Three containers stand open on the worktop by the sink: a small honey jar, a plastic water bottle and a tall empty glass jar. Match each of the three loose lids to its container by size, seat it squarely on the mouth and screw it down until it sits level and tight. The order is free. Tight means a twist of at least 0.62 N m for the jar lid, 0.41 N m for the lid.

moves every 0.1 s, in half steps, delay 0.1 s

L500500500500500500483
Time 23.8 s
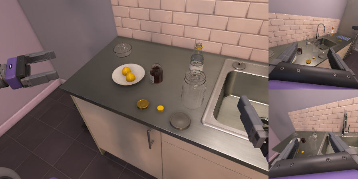C545 R557577302507510599600503492094e502523218 L429584360593508536535510407094e383527286

R498508510 L506510504497500504500
R499522525497498499500 L518524509495500512500
R497542547493496499500 L533546517491500522500
R493560566493494499500 L546568524485500532500
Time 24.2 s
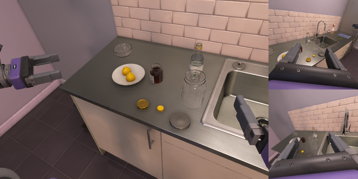C545 R557581306507511599600502493094e505523219 L432588361592515535534509407077e384527287

R486574574491494500500 L553580529481498537500
R480578575490494498500 L556584530480498540500
R471578571490494498500 L553586529481498541500
R464580566490494498500 L550584528482498540500
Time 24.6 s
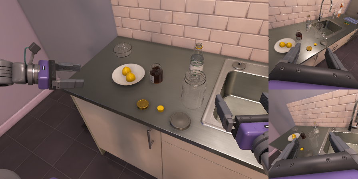C545 R554597322502518598600501498094e521525229 L444605367584544532532506406077e385529293

R458580564490494498500 L552584527482498540500
R455580561490494498500 L553582529482498543500
R455580561490494498500 L551582530482498543500
R454580559491494500500 L550582528482496540500
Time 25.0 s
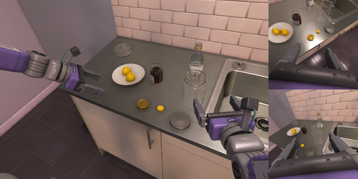C545 R545615337497525597600500503094e536532244 L455624373565572524532504405077e392532306

R453580558491494500500 L549582526482496540500
R452580556490494498500 L549580526482496540500
R446578552490494498500 L549578526482496540500
R439578547490494498500 L549578526482496543500
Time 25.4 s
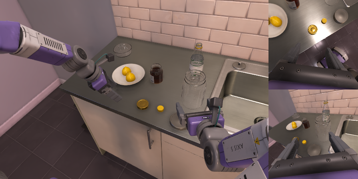C545 R534632350493532594600500507094e546544262 L467642379539591515533501406077e415538319

R433576541490494498500 L548576525483498542500
R431574535490494498500 L548574525484498539500
R438560525493494499500 L540562520488496533500
R452544516493496499500 L528544515490498525500
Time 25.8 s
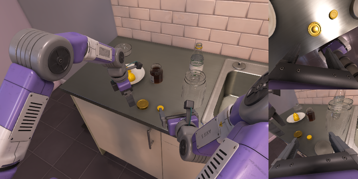C545 R520649359489539592599500512094e546556281 L477658385509600503534500406077e446554325

R472524507 L515524508496500513500
R487508502 L505510502
Re505504497 L502502499500498500500
R500500500
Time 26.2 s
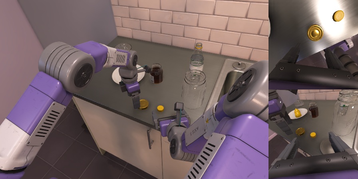C545 R514654361488541591599500513094e543561288 L480663386500600500535501406077e455565327

L500500500
hold
L509506504
L526516511
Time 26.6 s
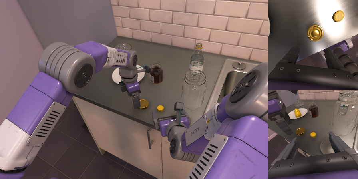C545 R515654361488541590599500513094e544561287 L480663386500600500535500406077e455565327

L538530517
L541542519
L532546515
L515542508
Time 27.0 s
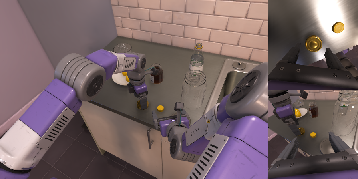C545 R515654361488541590599500513094e544561287 L488670390500600500535500406077e459575330

L504528503
hold
hold
L500500500500500500460
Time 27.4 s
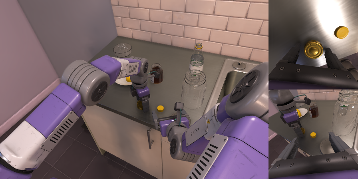C545 R515654361488541590599500513094e544561287 L489675390500600500535500406077e460581331

L500500500500500500460
L500500500500500500460
hold
L500500500500500500460
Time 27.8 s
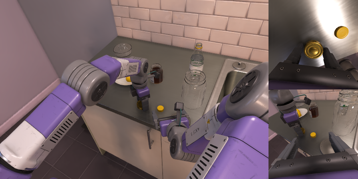C545 R515654361488541590599500513094e544561287 L489675390500600500535500406058e460581331

L500500500500500500490
L500500500500500500490
R498502510 L500492500500500500490
R498504526 L500478500
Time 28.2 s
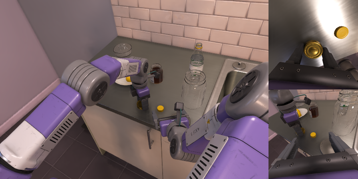C545 R515654361488541590599500513094e544561287 L489675390500600500535500406058e460581331

R496506549 L494460501
R494510572503500501500 L483440502500498500500
R494514586 L467434506500488500500
R493514591 L447440511500476500500
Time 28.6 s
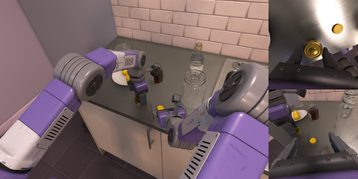C545 R514656374488540591599500513094e542565292 L487665391500600501537501407058e458575330

R492512594502498499500 L435448513498470501500
R493512596 L429452516498468501500
R495514595 L429454516500468500500
R494514593503500501500 L429456514500470500500
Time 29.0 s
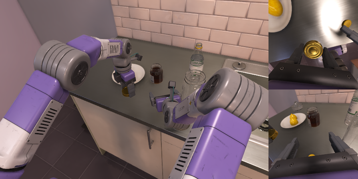C545 R513659395487539591599500514094e537573300 L473653394500600500557500418058e452565329

R494512590 L430456513500472500500
R494512589 L435458513500472500500
R495510574 L447466511500476500500
R498510553 L462476508498484501500
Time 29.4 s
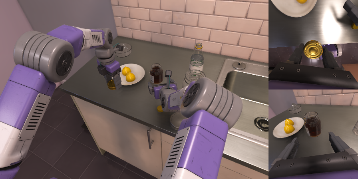C545 R512662414487538592599500514094e531585308 L458644397500600500574500432058e445558329

R499504530 L479486504498492501500
R499500512 L494494501
hold
L500500500
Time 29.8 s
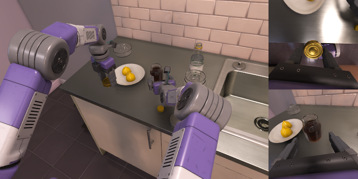C545 R512662420487538592599500514094e529591311 L454641398500600500577500436058e442556329

hold
R499506512
R494512528
R488514542
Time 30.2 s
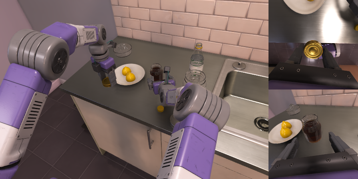C545 R512663422487538592599500514094e528592311 L454641398500600500577500436058e442556329

R488512551
R491510549
R493508544503500501500
R498506530
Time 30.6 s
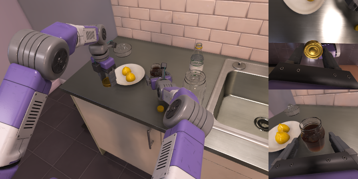C545 R509666432487538592599500515094e522604314 L454641398500600500577500436058e442556329

hold
hold
R500500500500500500500
R500500500
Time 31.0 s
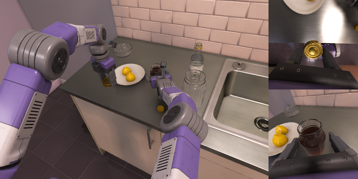C545 R509666435487537592599500514094e520611314 L454641398500600500577500436058e442556329

hold
R500498500500500500460
R500500500500500500460
R500500500500500500460
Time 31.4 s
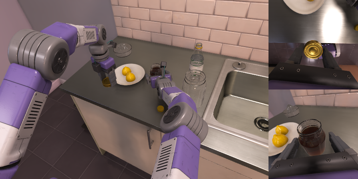C545 R509666435487537592599500514094e520611314 L454641398500600500577500436058e442556329

R500500500500500500460
R500500500500500500460
R500500500500500500490
R500500500500500500490
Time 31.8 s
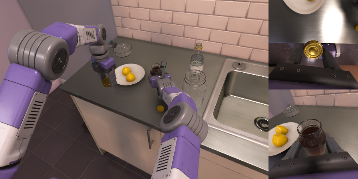C545 R509666435487537592599500514068e520611314 L454641398500600500577500436058e442556329

R496490497500500500490
R492474493500498500500
R476466474500490500500
R454476445502480499500e542438485 Le501500502
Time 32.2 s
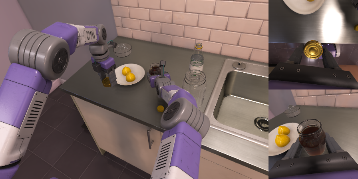C545 R508663434485538591599500516068e521607314 L454641398500600500577500436058e442556329

R437490424500474500500e546446481
R424494422500472500500e542462481
R415498431500470500500e529478485
R405496441503468501500
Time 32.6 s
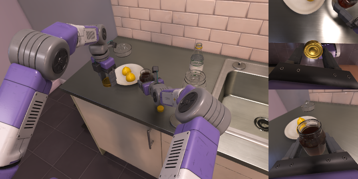C545 R493662418468538587594500534068e529595311 L454641398500600500577500436058e442556329

R399498453503468501500
R394496464501470502500
R397500474501472502500
R407502480501474502500
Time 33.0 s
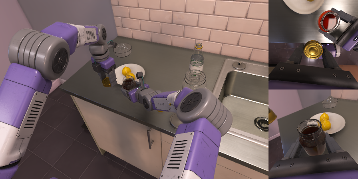C545 R471662409449538577583500555068e530595310 L454641398500600500577500436058e442556329

R437512487500482500500
R472522494
R494520496
R499508498
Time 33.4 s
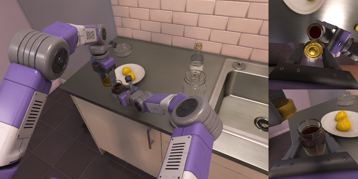C545 R459666407441538571577500564068e527603312 L454641398500600500577500436058e442556329

R502502499
hold
hold
L505504506
